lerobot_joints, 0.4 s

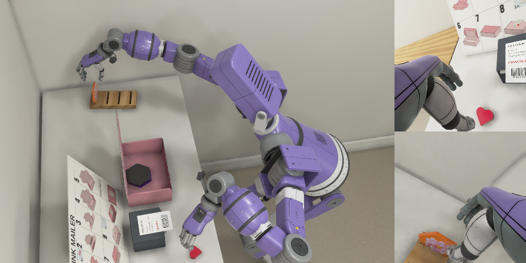R joints 137 42 -85 31 86 -63 -3, 721 -468 145, 6 -1 -100, 99 -15 6, 51, tips 15 14 124, 21 79 126, 4 80 125, -12 80 121. L joints 145 79 -85 135 74 -105 86, 427 319 133, -1 -1 -100, -80 -60 2, 62, tips 15 -9 124, 21 -85 125, 4 -85 125, -13 -86 122. Torso joints 288. Base. Camera 566 1080 1559, -12 -64 -76, -98 18 1
{"right_j1.pos": 136.6, "right_j2.pos": 42.3, "right_j3.pos": -85.1, "right_j4.pos": 31.1, "right_j5.pos": 85.6, "right_j6.pos": -63.3, "right_j7.pos": -2.9, "right_grip.pos": 53, "right_thumb_x.pos": 15.0, "right_thumb_y.pos": 14.0, "right_thumb_z.pos": 124.3, "right_index_x.pos": 21.0, "right_index_y.pos": 79.4, "right_index_z.pos": 125.5, "right_middle_x.pos": 4.0, "right_middle_y.pos": 79.8, "right_middle_z.pos": 124.9, "right_ring_x.pos": -12.4, "right_ring_y.pos": 79.6, "right_ring_z.pos": 121.4, "left_j1.pos": 145.5, "left_j2.pos": 79.1, "left_j3.pos": -85.2, "left_j4.pos": 135.3, "left_j5.pos": 73.5, "left_j6.pos": -104.9, "left_j7.pos": 86.0, "left_grip.pos": 64, "left_thumb_x.pos": 14.9, "left_thumb_y.pos": -8.8, "left_thumb_z.pos": 124.4, "left_index_x.pos": 20.8, "left_index_y.pos": -85.4, "left_index_z.pos": 125.5, "left_middle_x.pos": 4.2, "left_middle_y.pos": -85.4, "left_middle_z.pos": 125.2, "left_ring_x.pos": -12.7, "left_ring_y.pos": -86.2, "left_ring_z.pos": 121.9, "t1.pos": 288.2, "forward.pos": 0.0, "left.pos": 0.0, "turn_left.pos": 0.0}

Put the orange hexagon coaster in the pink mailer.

{"right_j1.pos": 132.5, "right_j2.pos": 45.1, "right_j3.pos": -84.6, "right_j4.pos": 36.2, "right_j5.pos": 84.5, "right_j6.pos": -59.8, "right_j7.pos": -0.1, "right_grip.pos": 44, "right_thumb_x.pos": 15.0, "right_thumb_y.pos": 15.3, "right_thumb_z.pos": 124.3, "right_index_x.pos": 21.0, "right_index_y.pos": 78.2, "right_index_z.pos": 125.5, "right_middle_x.pos": 4.0, "right_middle_y.pos": 78.5, "right_middle_z.pos": 124.9, "right_ring_x.pos": -12.4, "right_ring_y.pos": 74.6, "right_ring_z.pos": 121.4, "left_j1.pos": 137.4, "left_j2.pos": 83.6, "left_j3.pos": -89.0, "left_j4.pos": 138.9, "left_j5.pos": 64.5, "left_j6.pos": -96.6, "left_j7.pos": 86.3, "left_grip.pos": 64, "left_thumb_x.pos": 15.0, "left_thumb_y.pos": -8.5, "left_thumb_z.pos": 124.4, "left_index_x.pos": 20.8, "left_index_y.pos": -86.0, "left_index_z.pos": 125.5, "left_middle_x.pos": 4.2, "left_middle_y.pos": -85.5, "left_middle_z.pos": 125.2, "left_ring_x.pos": -12.7, "left_ring_y.pos": -86.0, "left_ring_z.pos": 121.8, "t1.pos": 288.2, "forward.pos": 0.0, "left.pos": 0.0, "turn_left.pos": 0.0}
